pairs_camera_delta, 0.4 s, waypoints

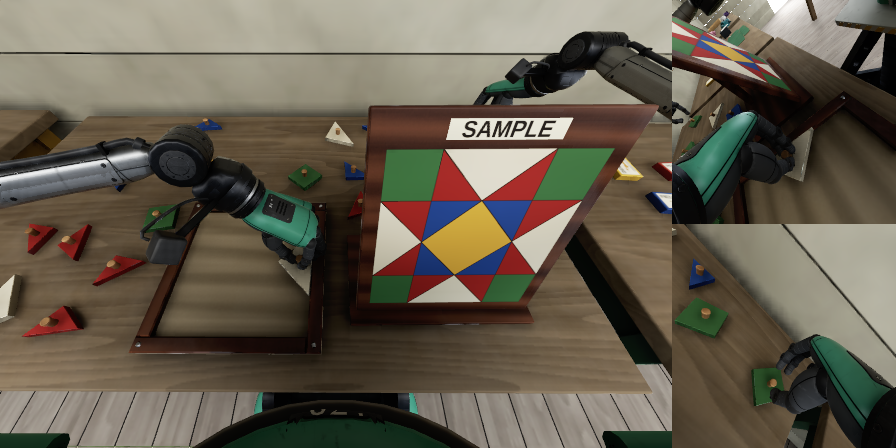R 372 -251 576, 0 55 83, -23 -81 54, 28, tips 15 25 125, 24 68 125, 6 68 125, -10 40 67, -22 39 60. L -65 60 388, -2 58 81, -99 -10 4, 4, tips 15 -37 124, 24 -53 126, 6 -58 125, -10 -42 58, -22 -41 52. Base. Head 0 44. Camera 404, 0 -55 -83

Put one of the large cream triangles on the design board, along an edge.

R: position x=+0 y=+0 z=+0 grip=-1 thumb thumb_x=+0 thumb_y=+0 thumb_z=+0 index index_x=+0 index_y=-1 index_z=+0 middle middle_x=+0 middle_y=-1 middle_z=+0 ring ring_x=+0 ring_y=+0 ring_z=+0 little little_x=+0 little_y=+0 little_z=+0 | L: position x=+3 y=+2 z=+4 rotation rx=+0.1 ry=+0.0 rz=+0.0 grip=-4 thumb thumb_x=+1 thumb_y=-6 thumb_z=-2 index index_x=-1 index_y=+3 index_z=-1 middle middle_x=+0 middle_y=+4 middle_z=-2 ring ring_x=+0 ring_y=+1 ring_z=+0 little little_x=+0 little_y=+0 little_z=+0 | base forward=+0 left=+0 turn_left=+0.0
